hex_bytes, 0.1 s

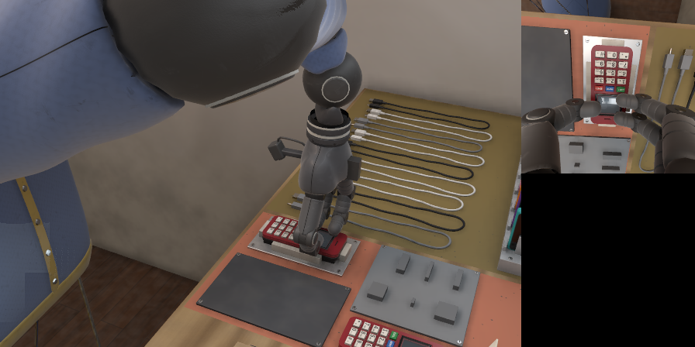R 97 553 724, 0 100 1, 43 -1 90, 20, tips 0 -22 156, 15 21 158, -15 20 158. Camera 573, 0 52 86, 100 -1 0

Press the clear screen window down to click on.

7FF8017C7800800800A7580078F813800874806800874805
